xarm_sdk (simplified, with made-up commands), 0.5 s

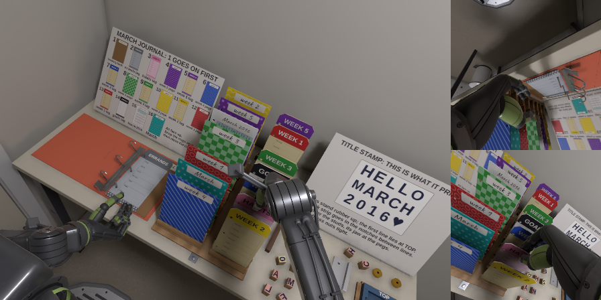R 451 -329 220, -5 9 -99, 100 -1 -5, 0, tips 15 37 125, 24 52 126, 7 52 126, -10 40 66, -22 39 59. L 347 -8 75, 100 -1 -1, 2 31 95, 33, tips 15 -23 124, 23 -70 125, 7 -70 125, -10 -41 61, -22 -39 55. Base. Camera 62 -296 824, 62 13 -77, 42 -89 19
right.set_servo_cartesian([450.9, -329.1, 220.5, -177.2, -5.3, 89.0])
right.set_gripper_position(0)
right.move_thumb(15.0, 37.3, 124.6)
right.move_index(24.0, 52.0, 126.0)
right.move_middle(6.7, 52.2, 125.7)
right.move_ring(-9.8, 40.0, 66.2)
right.move_little(-21.6, 38.8, 59.4)
left.set_servo_cartesian([346.7, -8.4, 74.7, 90.7, 18.1, 89.6])
left.set_gripper_position(288)
left.move_thumb(15.3, -22.7, 123.8)
left.move_index(23.2, -70.3, 125.2)
left.move_middle(6.5, -70.0, 124.7)
left.move_ring(-9.9, -41.4, 60.7)
left.move_little(-22.0, -39.3, 55.4)
base.move(0.0, 0.0, 0.0)

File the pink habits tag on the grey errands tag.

right.set_servo_cartesian([461.8, -329.8, 278.6, -177.2, -5.3, 89.1])
right.move_thumb(19.8, 72.5, 105.8)
right.move_index(18.8, 33.7, 115.8)
right.move_middle(4.6, 36.0, 114.6)
right.move_ring(-9.8, 40.0, 61.0)
right.move_little(-20.4, 38.8, 56.3)
left.set_servo_cartesian([350.5, -15.0, 122.9, 73.1, 10.3, 86.1])
left.set_gripper_position(279)
left.move_thumb(14.6, -23.7, 124.5)
left.move_index(23.1, -70.6, 125.3)
left.move_middle(6.5, -70.2, 124.9)
left.move_ring(-9.9, -40.4, 65.7)
left.move_little(-21.4, -39.2, 59.1)
base.move(0.1, 0.0, 0.0)
